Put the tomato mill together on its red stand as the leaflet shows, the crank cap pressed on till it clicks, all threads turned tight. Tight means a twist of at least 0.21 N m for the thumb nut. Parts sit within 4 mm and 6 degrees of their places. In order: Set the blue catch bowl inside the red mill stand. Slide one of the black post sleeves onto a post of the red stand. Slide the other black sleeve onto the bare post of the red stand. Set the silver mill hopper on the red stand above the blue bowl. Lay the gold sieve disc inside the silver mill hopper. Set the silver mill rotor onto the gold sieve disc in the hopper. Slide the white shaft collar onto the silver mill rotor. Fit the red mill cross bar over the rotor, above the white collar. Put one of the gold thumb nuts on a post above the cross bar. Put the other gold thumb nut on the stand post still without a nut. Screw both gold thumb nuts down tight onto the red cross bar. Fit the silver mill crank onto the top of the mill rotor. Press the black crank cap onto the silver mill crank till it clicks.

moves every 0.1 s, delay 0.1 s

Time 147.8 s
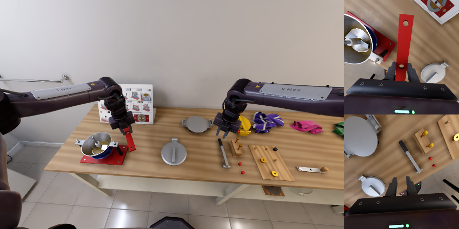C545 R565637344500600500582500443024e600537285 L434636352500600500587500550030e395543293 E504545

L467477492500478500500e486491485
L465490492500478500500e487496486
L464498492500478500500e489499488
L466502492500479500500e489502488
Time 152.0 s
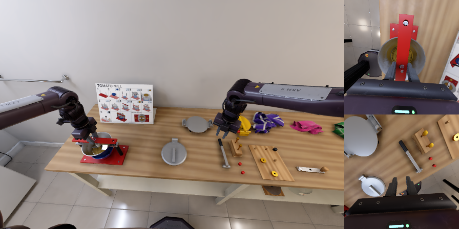C545 R565637344500600500582500443024e600537285 L393646344499600499507501600030e380548276 E504545

L501503499
L501504498
L501504498
L501504498
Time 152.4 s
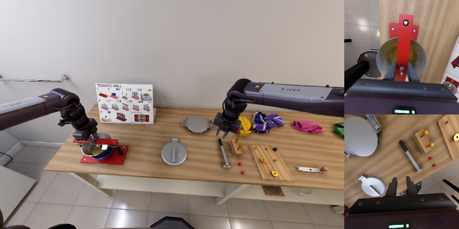C545 R565637344500600500582500443024e600537285 L393648344499600499507501600030e380548277 E504545

L501504499
L501504499
L502504498
L501502498
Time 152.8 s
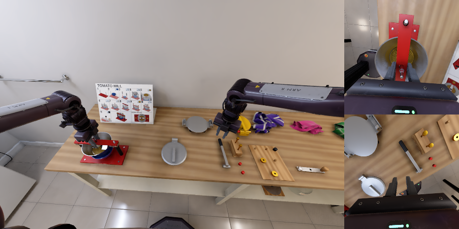C545 R565637344500600500582500443024e600537285 L394650344499600499507501600030e380549277 E504545

hold
hold
R501499498500500500522 L501498499500500500512
hold
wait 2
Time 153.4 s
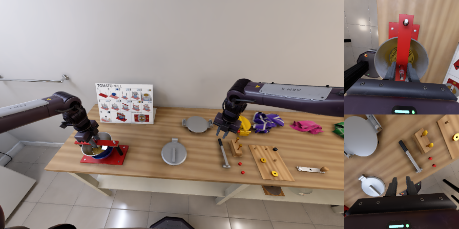C545 R565637344500600499582500443024e600537285 L393651344500600499507501600030e380549278 E504545

L501499498
hold
L501499498
R507501498 L501492499
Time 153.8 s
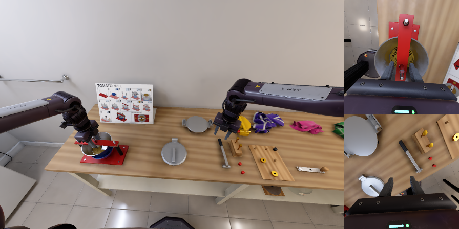C545 R565637344500600500582500443046e600537285 L393651344500600499507501600042e380549278 E504545

R518502496 L501480499
R532504493e515507490 L502468499
R543505490e521511485 L504460499500499500500
R550507489 L511461504500491500500
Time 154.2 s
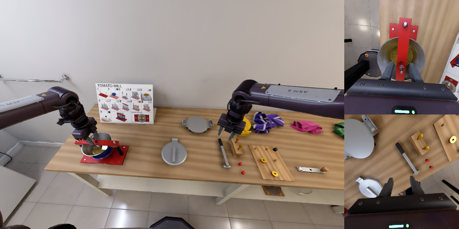C545 R575639342500600499582500443046e607539280 L394641344500600499507501600042e380546275 E504545

R552507490 L519468510500480500500
R552507490e518511482 L524476514500473500500
R552507490 L524480516500471500500e517487521
R551511489500499500500 L527484517500470500500e521485524
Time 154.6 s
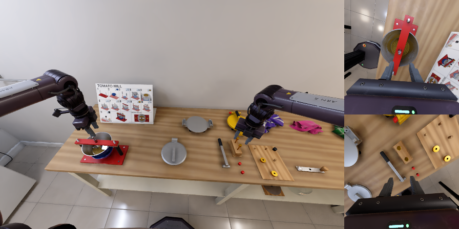C545 R597642338500600500582500443046e615543271 L402628349500600500475500597042e383542281 E504545

R550515489e511515488 L532488519500470500500e525485526
R548521490 L531494518500471500500e527489527
R544528491e505520497 L527497517500471500500
R539533492501500499500e500523501 L523499514500472500500
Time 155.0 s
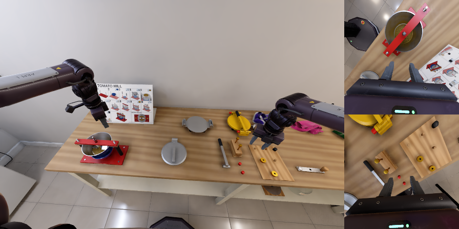C545 R618650334499600499583500444046e619550266 L414624358500600500436500577042e393537290 E504545

R534538492e496522507 L521500512500474500500e520500517
R529538493 L516500510501479500500e519497515
R527535493 L511500507500485500500
R521527495 L507499504500492499500
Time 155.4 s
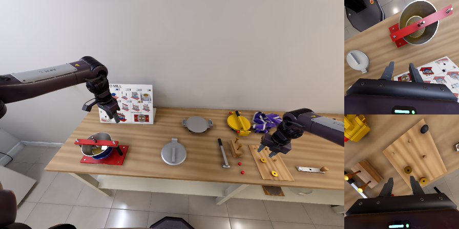C545 R633667331500600500583500444046e617559268 L423624363499600500413500549042e399537295 E504545

R514519496 L502500500500497499500
R507510497
hold
hold
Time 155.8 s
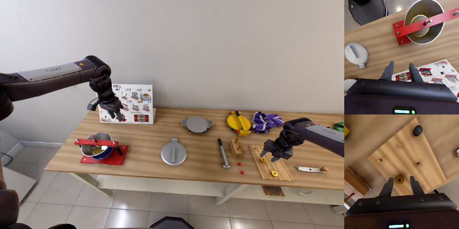C545 R639675330500600500583500444046e616563270 L424624364500600499411501545042e399537296 E504545

hold
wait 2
R499499499
L498500498
hold
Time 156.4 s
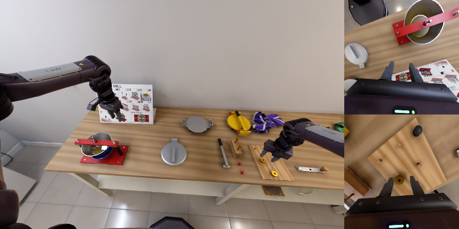C545 R639675330500600500583500444046e616563270 L424624364500600499411501545042e399537296 E504545

hold
hold
R494500497
R489503496
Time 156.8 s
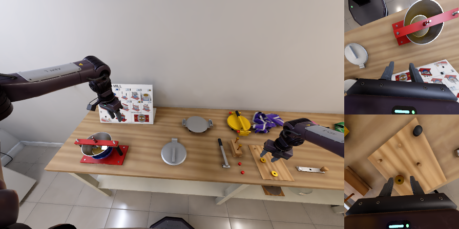C545 R638675330500600500583500444046e616563270 L424624364500600499411501545042e399537296 E504545

R491509496
R496513497
R498512499
R498509499
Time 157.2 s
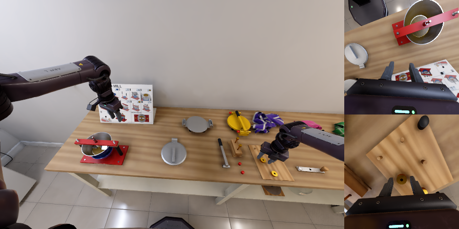C545 R636680329500600500583500444046e615566271 L424624364500600499411501545042e399537296 E504545

R499504499
hold
hold
hold
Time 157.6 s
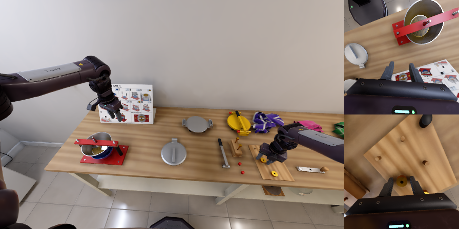C545 R636682329500600500583500444046e615567271 L424624364500600499411501545042e399537296 E504545

R499498499500500500460
R499499499500500500460
R499499499500500500460
hold
hold
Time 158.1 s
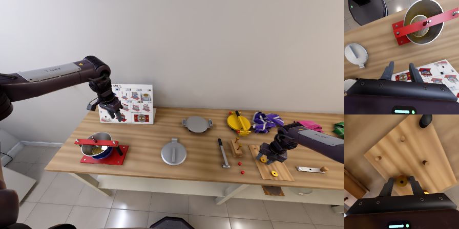C545 R636682329500600500583500444041e614567271 L424624364500600499411501545042e399537296 E504545

R499498498500500500467
hold
hold
R499497499
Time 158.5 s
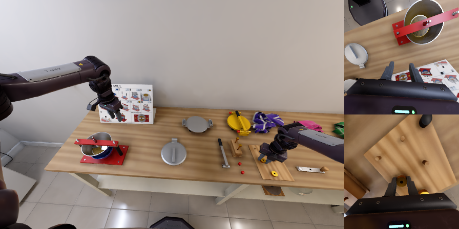C545 R636681329500600500583500444027e614567271 L424624364500600499411501545042e399537296 E504545

R496489499500499500500
R493479500
R486468501500499500500
R479460502500498500500
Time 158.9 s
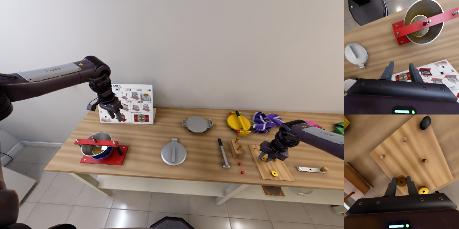C545 R633673330500600500584500445027e617561268 L424624364500600499411501545042e399537296 E504545

R475456503500497500500
R474456503499497500500
R469459504499497500500
R464463506500497500500e497483504
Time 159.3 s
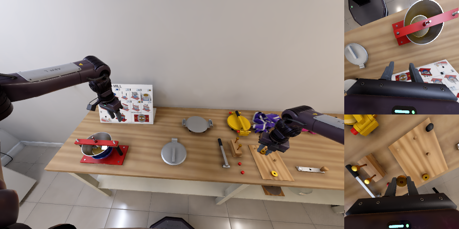C545 R621655332500600500586500449027e620553264 L424624364500600499411501545042e399537296 E504545

R459470507500496500500
R455476507500495500500
R452484508500494500500
R450488509500494501500
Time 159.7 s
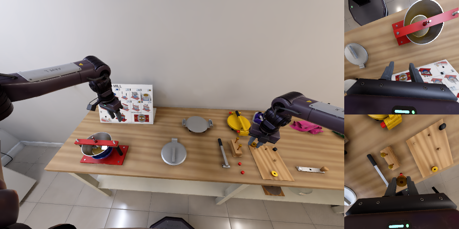C545 R602644336500600500589500455027e618548268 L424624364500600499411501545042e400537296 E504545

R449491508499494500500
R450492508500494500500e479496526
R449493509500495500500e478496525
R449493509500495501500e475498526
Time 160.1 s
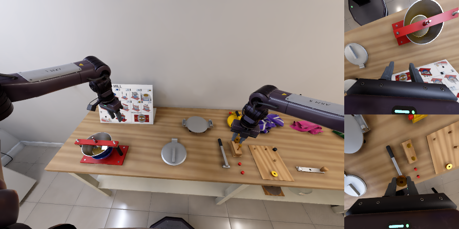C545 R580641340500600500593500463027e610546277 L424625364500600499411501545042e400537296 E504545

R450494508500494501500e472498526
R451495508500494500500
R454496507500495500500
R460497506501496500500e470494520
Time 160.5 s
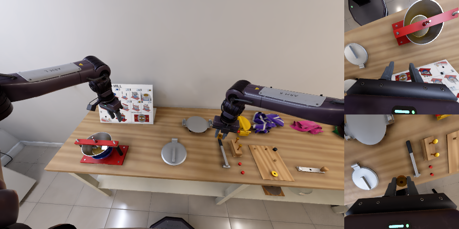C545 R559639345500600499596500471027e599545287 L424624364500600499411501545042e400537296 E504545

R471499504501497501500e475493515
R482499503500498501500e482496510
R492499500500499500500e490502506 L501499498
Re495502503
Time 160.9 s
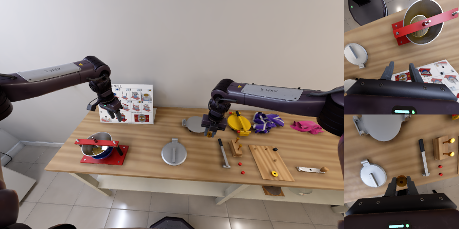C545 R549639347500600500597500474027e592543291 L424624364501600499411501545042e400537295 E504545

hold
hold
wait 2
R501500499
R502500499
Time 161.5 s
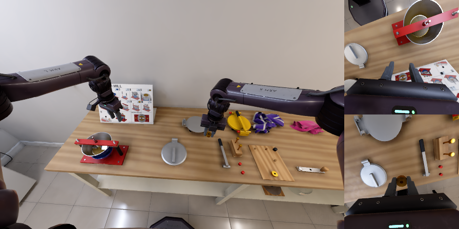C545 R549639347500600500597500474027e592543292 L424624364500600499411501545042e400537295 E504545

R502500498
hold
R501499498
hold
B501501503
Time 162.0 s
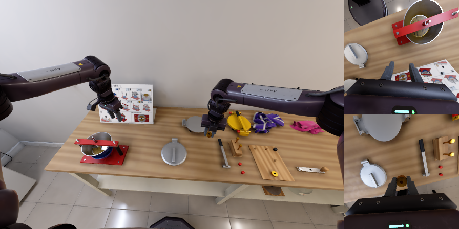C545 R550639347500600500597500474027e592543291 L424624364500600499411501545042e400537295 E504545

B503505511
B506511523
B510517535
B513522546
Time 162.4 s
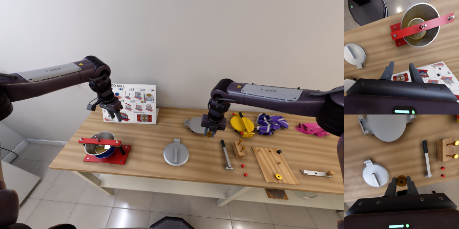C545 R549639347500600500597501474027e588543295 L423624364500600500411500545042e396537296 E504545

B515526556
B517530564
L499498497501500500500 B519533569
L500498497 B519535572
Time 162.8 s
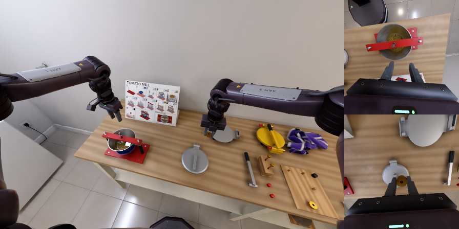C545 R549639346500600500597500475027e588543295 L424624364500600499411500545042e395537293 E504545

B519536575
B519536576
B519535574
B518533569
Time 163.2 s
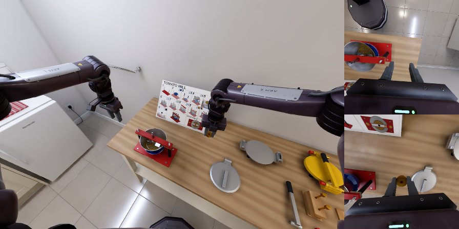C545 R550639346500600500597500474027e589543295 L424624364500600500411500545042e395537293 E504545

B517530563
B515526555
B512521546
B510516536
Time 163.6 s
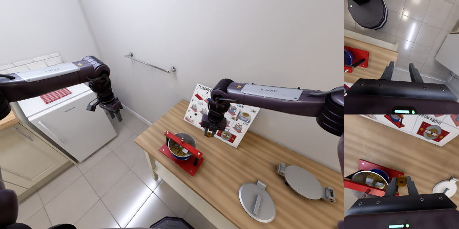C545 R550639346501600500597499475027e592543292 L425625363501600500411501545042e398537293 E504545

B507511525
B503506512
hold
hold
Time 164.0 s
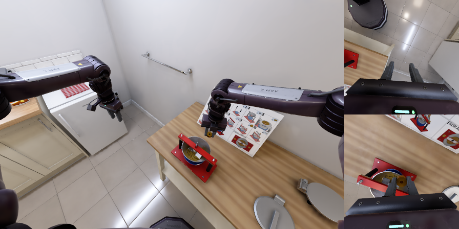C545 R551639346501600500597499474027e594543290 L425624364501600500411500545042e401537295 E504545

hold
hold
hold
hold
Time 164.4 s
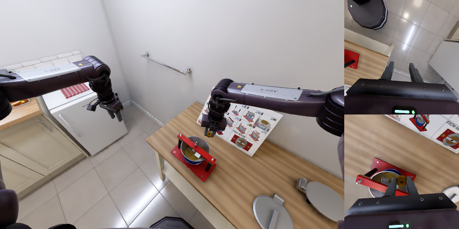C545 R549639347500600500597500474027e592543292 L424624364500600500411500545042e399537296 E504545

hold
hold
hold
R492500500
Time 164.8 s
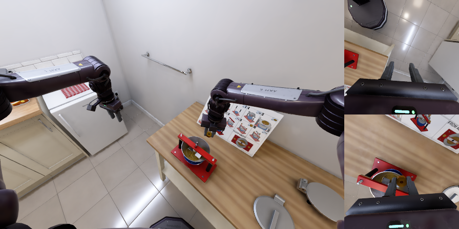C545 R550639347500600500597500474027e593543291 L424624364500600500411500545042e400537295 E504545

R480500502
R468501504
R460501506
R454501506
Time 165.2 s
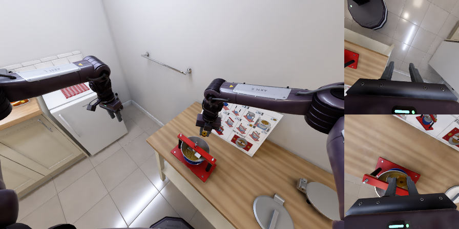C545 R539640349500600500597500475027e582544296 L424624364500600500411500545042e399537295 E504545

R454502505
R458501505
R464500505501499501500
R474501503
